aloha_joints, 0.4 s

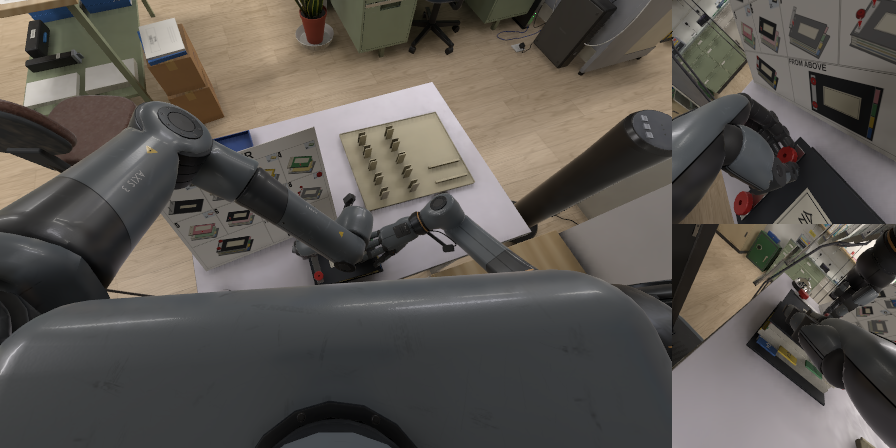R joints -1 34 -30 68 -88 69 58, 323 -156 726, -2 24 -97, -25 94 24, 28, tips 58 103 74, 33 143 97, 6 153 101, -22 145 97. L joints 70 13 -118 100 71 -88 -159, 328 48 783, 0 0 -100, -3 -100 0, 16, tips 17 -32 123, 25 -65 124, 6 -64 125, -14 -43 56. Torso joints 770. Base. Head -4 68. Camera 105 -3 1500, 38 -3 -93, -7 -100 0
[1.218, 0.230, -2.057, 1.738, 1.242, -1.537, -2.782, 0.17, 0.017, -0.032, 0.123, 0.025, -0.065, 0.124, 0.006, -0.064, 0.125, -0.014, -0.043, 0.056, -0.025, 0.600, -0.520, 1.195, -1.528, 1.203, 1.011, 0.29, 0.058, 0.103, 0.074, 0.033, 0.143, 0.097, 0.006, 0.153, 0.101, -0.022, 0.145, 0.097, 0.770, 0.000, 0.000, 0.000, -0.066, 1.185]

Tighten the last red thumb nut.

[1.232, 0.221, -2.085, 1.759, 1.204, -1.531, -2.816, 0.11, 0.017, -0.031, 0.123, 0.025, -0.065, 0.123, 0.006, -0.063, 0.125, -0.013, -0.042, 0.056, -0.022, 0.609, -0.541, 1.210, -1.585, 1.160, 1.057, 0.13, 0.058, 0.104, 0.074, 0.032, 0.139, 0.099, 0.004, 0.130, 0.120, -0.022, 0.145, 0.097, 0.769, 0.000, 0.000, 0.000, -0.067, 1.185]
